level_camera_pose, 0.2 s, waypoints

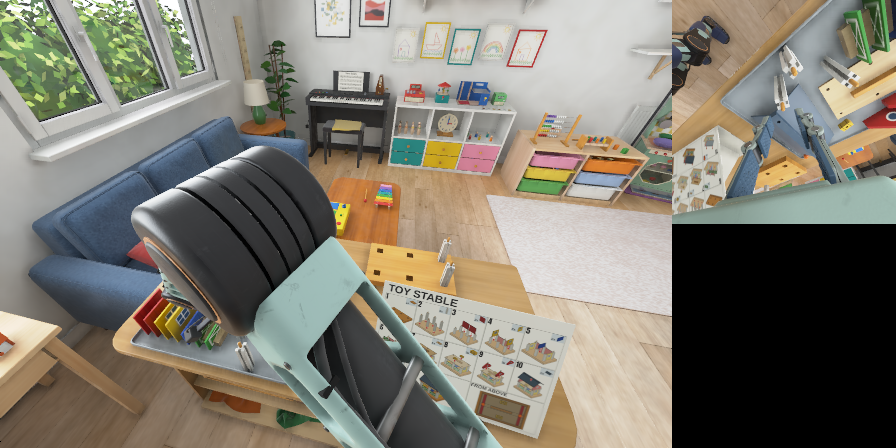R -187 631 363, 21 94 27, -81 1 59, 40. Base. Camera 810, 0 63 77, 100 0 0
R453658341521594527419501559040 B500500500

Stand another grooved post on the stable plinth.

R453660341521594527419501559040
